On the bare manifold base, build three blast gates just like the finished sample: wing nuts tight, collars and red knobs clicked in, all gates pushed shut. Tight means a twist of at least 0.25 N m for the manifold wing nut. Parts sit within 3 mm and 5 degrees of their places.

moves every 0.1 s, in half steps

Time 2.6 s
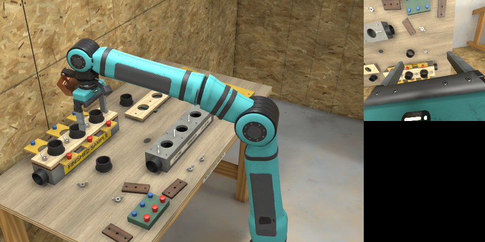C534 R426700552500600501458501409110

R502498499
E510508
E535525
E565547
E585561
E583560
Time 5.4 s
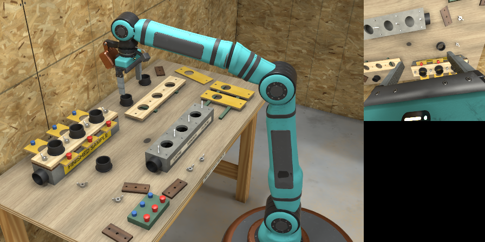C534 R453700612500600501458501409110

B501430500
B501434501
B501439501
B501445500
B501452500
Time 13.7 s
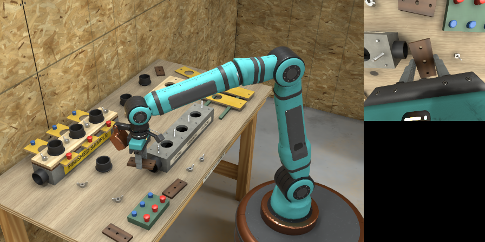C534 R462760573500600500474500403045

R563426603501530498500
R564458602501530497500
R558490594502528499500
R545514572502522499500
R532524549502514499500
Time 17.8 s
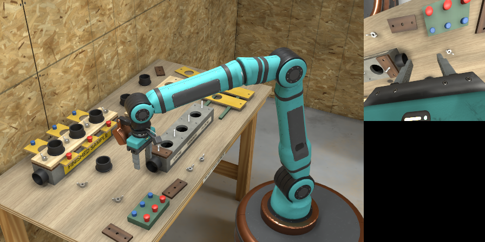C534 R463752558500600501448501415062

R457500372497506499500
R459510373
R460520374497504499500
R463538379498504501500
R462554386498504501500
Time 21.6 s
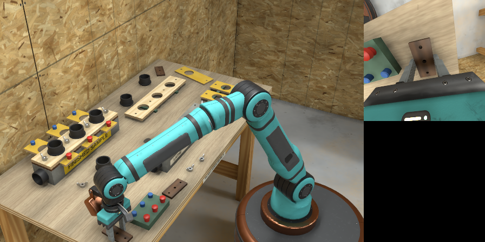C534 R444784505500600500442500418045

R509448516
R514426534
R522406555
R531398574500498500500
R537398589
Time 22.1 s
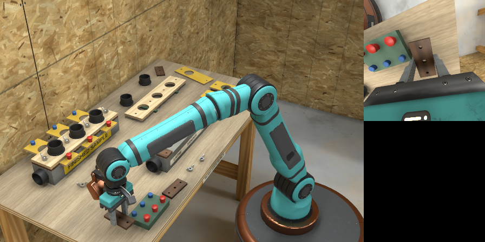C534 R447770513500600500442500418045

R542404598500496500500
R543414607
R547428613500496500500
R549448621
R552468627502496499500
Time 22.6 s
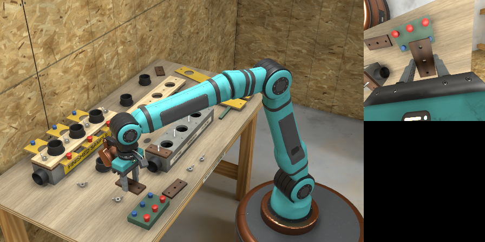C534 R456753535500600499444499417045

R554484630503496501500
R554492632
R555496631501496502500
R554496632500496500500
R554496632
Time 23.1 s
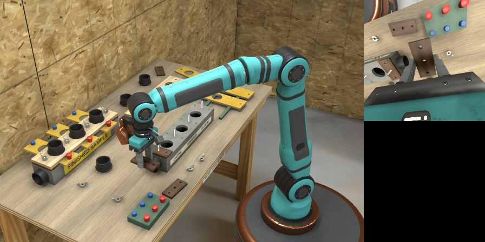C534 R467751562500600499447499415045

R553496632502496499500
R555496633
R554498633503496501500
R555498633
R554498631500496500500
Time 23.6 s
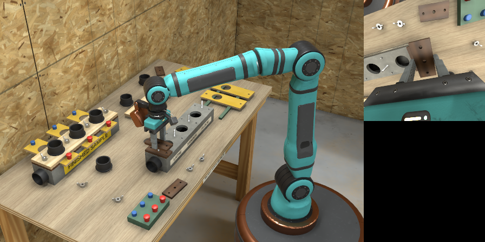C534 R478752590500600499449499414045

R553496631500496500500
R552498632
R551502623503496501500
R545508610
R533516582
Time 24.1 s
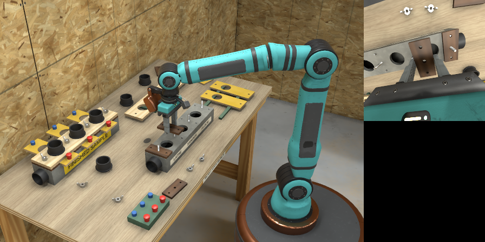C534 R488752617500600499451499413045

R522520556
R512516530
hold
hold
hold
hold
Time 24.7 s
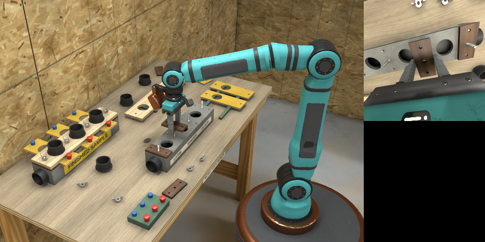C534 R491755624500600500451500413045

hold
R502504499
R502510499
R502518499
R502522499
R502528499
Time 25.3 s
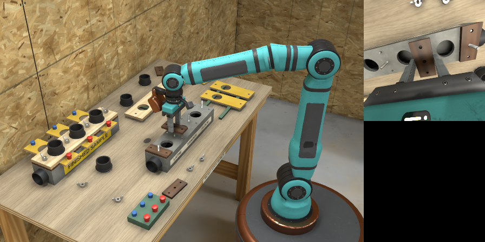C534 R491759624500600500451500413045

R502532499
R502534499
R502532499
R503526501
R503520501
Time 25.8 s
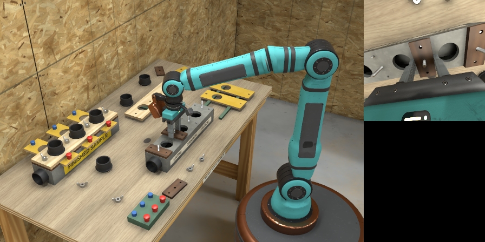C534 R491766624500600500451500413045

R503512501
R502508499
hold
hold
R503500501500500500510
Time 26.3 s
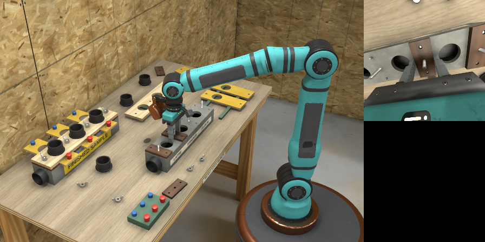C534 R491767624500600500451500413045

hold
hold
hold
R502496499
R502488499
R502476499500498500500
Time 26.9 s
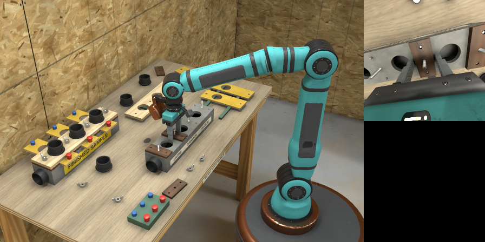C534 R491767624500600500451500413055

R502454495500496500500
R502436487498490501500
R502424467498476501500
R503426442500460500500
R503442410500440500500
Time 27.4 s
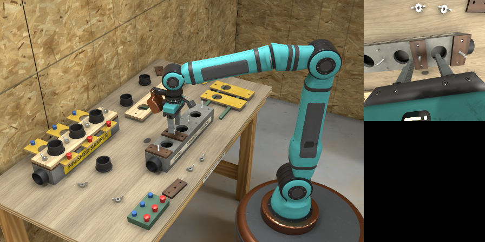C534 R491754617500600500466500406055

R505462386500426500507
R505480369498414501500
R506492360498408500500
R505506357498406500500
R505518358498406500500
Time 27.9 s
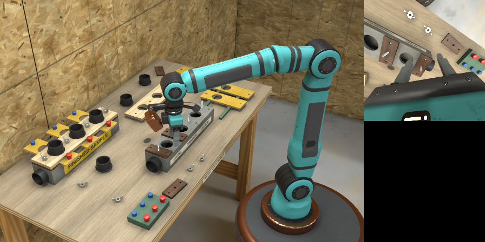C534 R491751590500600501528501404062

R504540362498408502500
R504560367497412501500
R505582385497424501500
R506596406497438500500
R504598436497458500500
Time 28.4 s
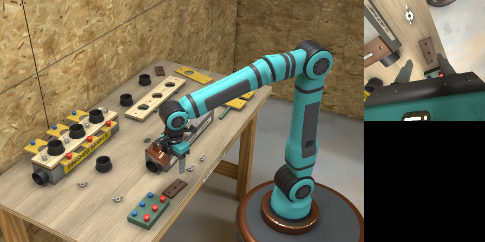C534 R492766565500600501576500435062

R503588462497474500500
R503568482
R504544495
R503522500
hold
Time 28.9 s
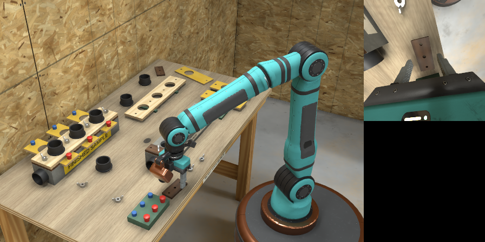C534 R492777561500600500581500441062

hold
hold
R502512499
R502526499
R500536500
R500534500
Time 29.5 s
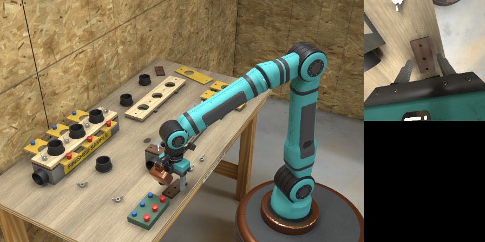C534 R492781561500600500581499441062

R501522502
R503512500
hold
R503500500
hold
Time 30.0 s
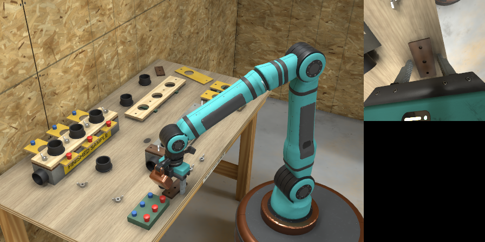C534 R492785561500600499581500441062

R503498500501500502460
R503498500501500502460
R503496500500500500460
R501496502500500500460
R501496502500500500490
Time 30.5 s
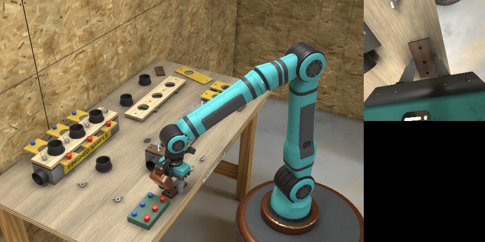C534 R492785561500600500581500441045

R501498502500500500490
R503498500500500500490
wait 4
R503488500
R501474502
R502450506500502500500
R505428516500506500500
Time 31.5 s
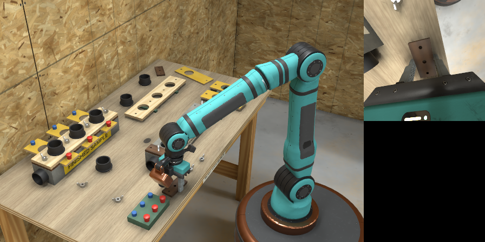C534 R492782561500600500580500441045

R509404538500516500500
R513390563500528500500
R516386587500540500500
R518394606500548500500
R522408622500556500500
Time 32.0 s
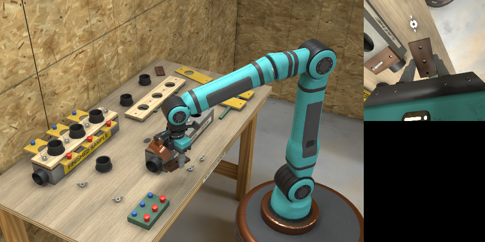C534 R494761575500600499566499425045

R524424633503560500500
R525448641503564500500
R524468644503566499500
R524486646503566499500
R525494644503566499500
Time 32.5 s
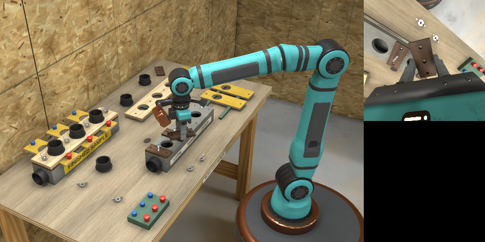C534 R498750603500600499526499403045

R525498645502566499500
R524500646502566500500
R524500646502566500500
R524502643502566500500
R523512630502560500500
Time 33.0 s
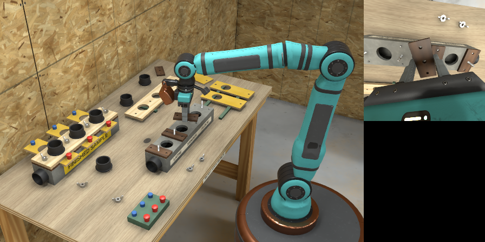C534 R503750634500600499478499402045

R520524614504552499500
R515530586504538499500
R511530558504526498500
R507520532502514499500
hold
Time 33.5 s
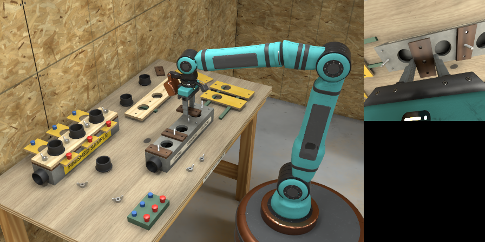C534 R506755651500600500452500412045

hold
hold
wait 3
R503500498
hold
hold
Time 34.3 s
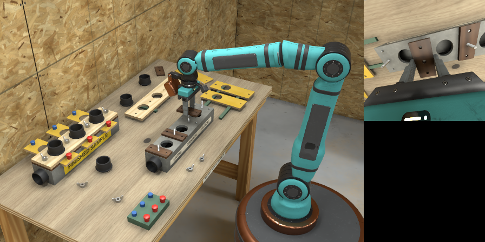C534 R506756651500600500452500412045

R502498499
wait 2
R501502497501500502500
R501508497
R501516497
R502522499
R500530500
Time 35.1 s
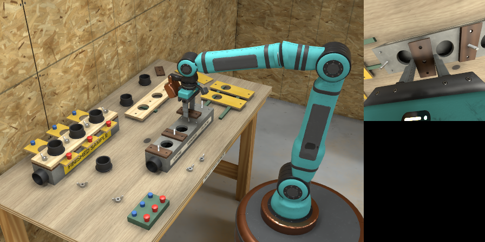C534 R506758651500600500452500412045

R502534499
R502534499
R502532499
R502526499
R502520499
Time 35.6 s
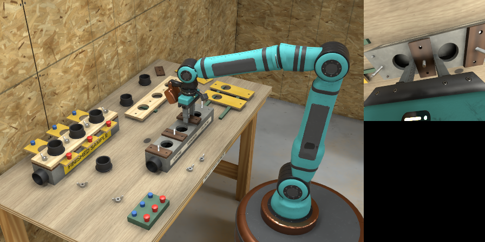C534 R506765651500600500452500412045

R502514499
R502508499
hold
hold
R500500500500500500510
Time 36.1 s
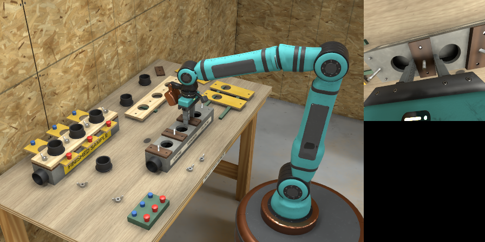C534 R506767651500600500452500412045

hold
hold
hold
R502498499499500503500
R502490499
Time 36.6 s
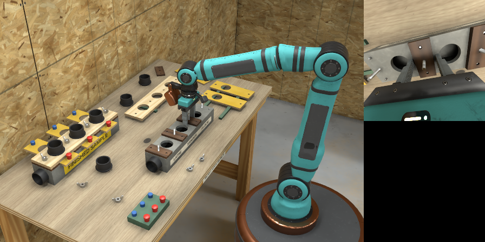C534 R506767651500600500451500413055

R503478501
R501454506500502500500
R498436517
R492432539500506500500
R485440563500512500500
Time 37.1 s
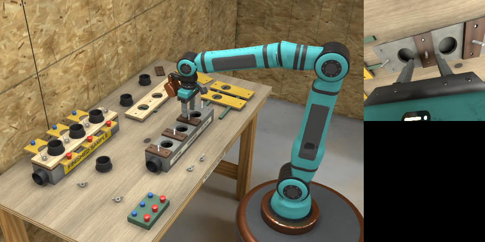C534 R505757655499600500450500414055

R477460592500518500500
R471480615500520500507
R468492628500522500500
R468498634500524500500
R468498635502524499500
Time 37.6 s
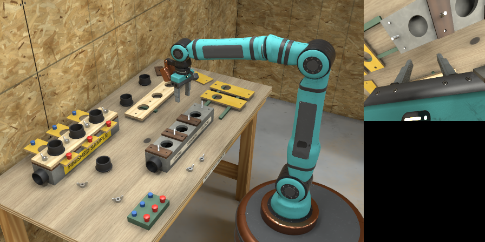C534 R499754679499600499437499423062

R467498636502524499500
R468498635502524499500
R467498636503524500500
R468500635503524500500
R467500634503524500500
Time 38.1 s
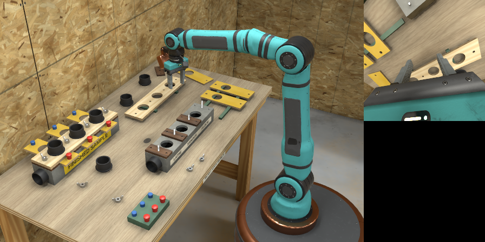C534 R491754708500600500424499435062

R467500634500524500500
R465498634500524500500
R465498634502524501500
R467498633503524500500
R467498634503524499500
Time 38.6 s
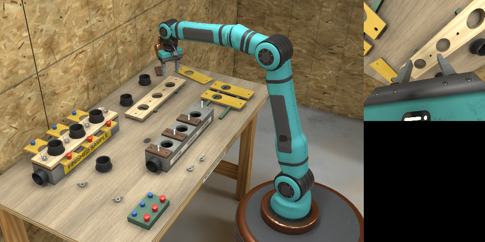C534 R484754737500600500414499449062

R468500633501524498500
R465506632500524500500
R467514629500522500500
R467532626502522501500
R470548620502522501500
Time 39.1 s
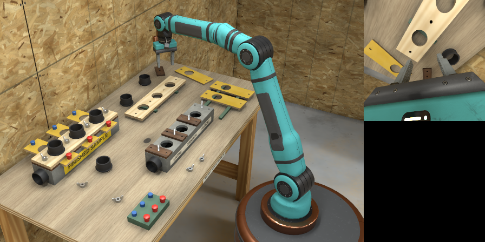C534 R477757765500600499406500465062

R470566613502520501500
R473576607502520501500
R473582598502518501500
R477578591500516500500
R483562572500512500500
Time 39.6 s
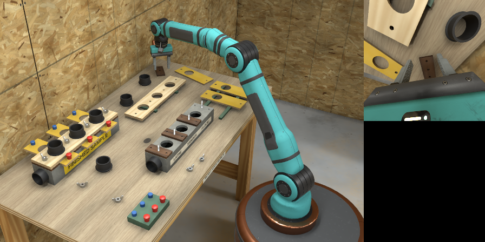C534 R471774787500600499402500478062

R488544551500510500500
R493520525502506500500
R498506510
R500498502
hold
hold
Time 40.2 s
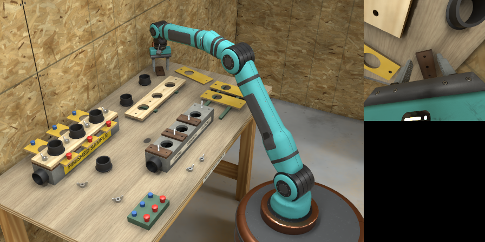C534 R469778792500600500402500481062

hold
hold
hold
R501494496
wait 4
R501510496
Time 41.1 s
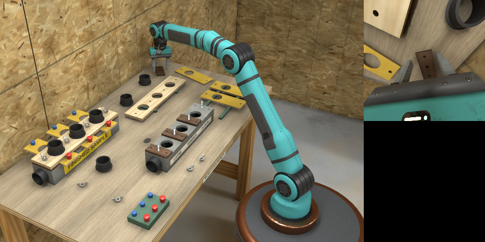C534 R469778792500600500402500481062

R499522494
R499530494
R499528496
R501520496
R500512498
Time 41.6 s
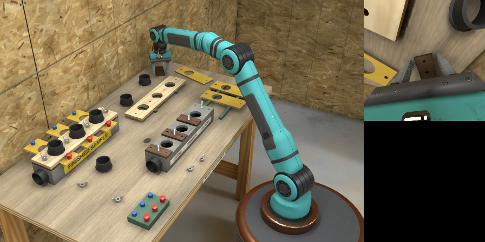C534 R469784791500600500402500481062

hold
hold
R502498498500500500460
R503496496500500500460
R503496496500500500460
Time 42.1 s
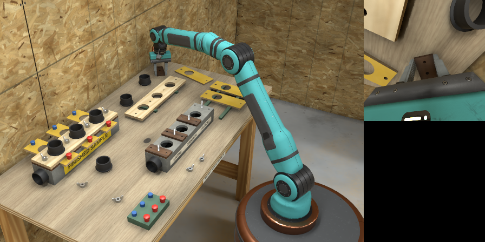C534 R469784791500600500402500481045

R500496498500500500460
R500496498500500500490
R500498498500500500490
R500496498500500500490
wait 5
R503486494
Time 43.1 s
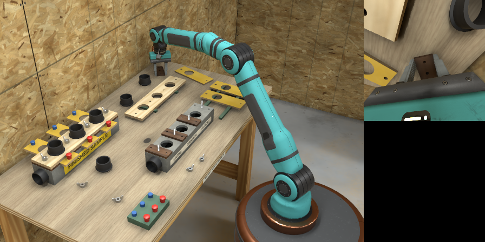C534 R469784791500600499402500481045

R507474487502498500500
R516448468502494500500
R526426448502488500500
R537408428500484500500
R543404415500482500500
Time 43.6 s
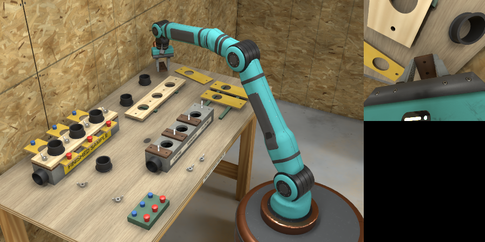C534 R474772783500600500403500475045

R548404407500480500500
R550406402500480500500
R553414397498478499500
R556426392498478499500
R558446385498476499500
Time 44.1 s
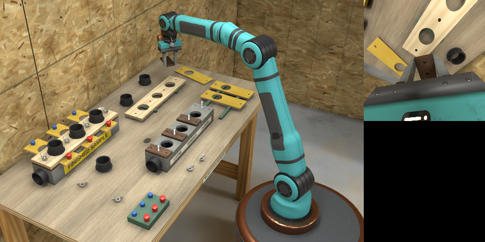C534 R484755762500600500408500460045

R561462378500474500500
R564480373500474500500
R567490372500474500500
R567496372500474500500
R566496372498474499500
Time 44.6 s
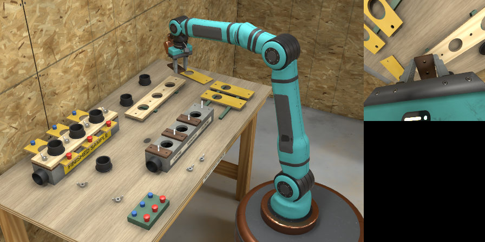C534 R498752736500600500418500443045

R565496373498474499500
R564496374498474499500
R564496372500472500500
R564496371500472500500
R567496371500472500500
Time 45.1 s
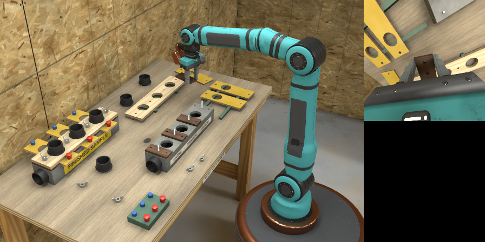C534 R511752709500600500431500428045

R565496373497474500500
R566496374497474500500
R565498376498474501500
R561502383500476500500
R555508396500478500500
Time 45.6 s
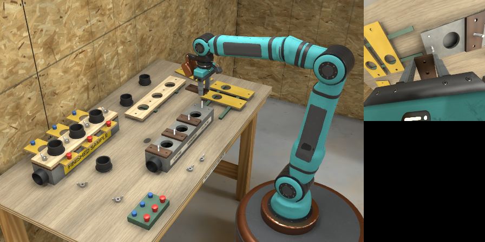C534 R525752683500600500446500416045

R540516420499484498500
R529522444497488499500
R515516470
hold
R503500496
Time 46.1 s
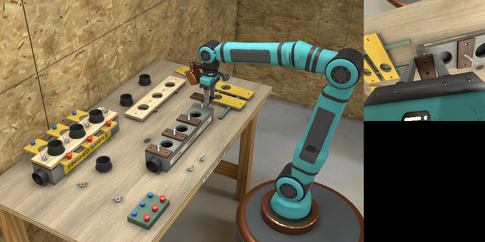C534 R529755674501600499452499413045

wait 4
R503498501
hold
hold
hold
R502504499501500502500
R503512498
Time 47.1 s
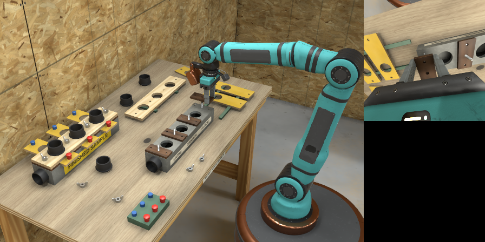C534 R529756674500600499452499413045

R503518498
R502522499
R502528499
R502534499
R502536499
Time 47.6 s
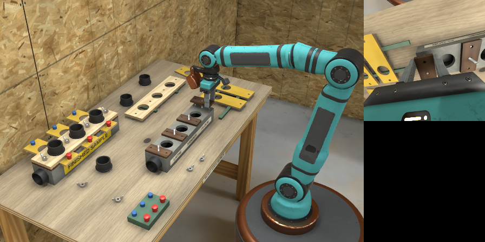C534 R530761674500600499452499413045

R502532499
R502526499
R502520499
R502514499
hold
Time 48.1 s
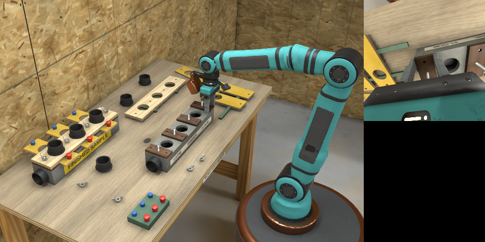C534 R530767674500600499452499412045

hold
R502502499500500500510
hold
hold
hold
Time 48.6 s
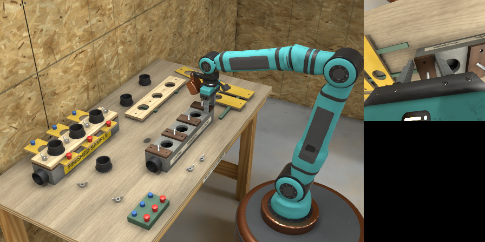C534 R530768674500600499452499412055

R500496500
R500488500
R502476503
R506452515
R510432534
R513422561
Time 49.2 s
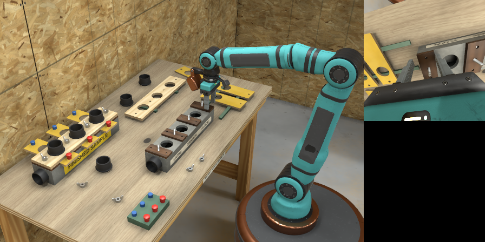C534 R530761676500600499452499412055

R517426589500502500500
R521450612
R525480626502504499539
R524516629502504499500
R526542626502504499500
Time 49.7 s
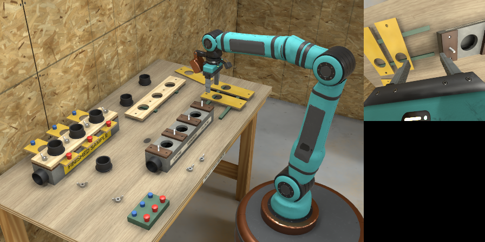C534 R534753699500600499450499413087

R524566618
R523580610502502499500
R519588595502502499500
R518586580
R512570556503502501500
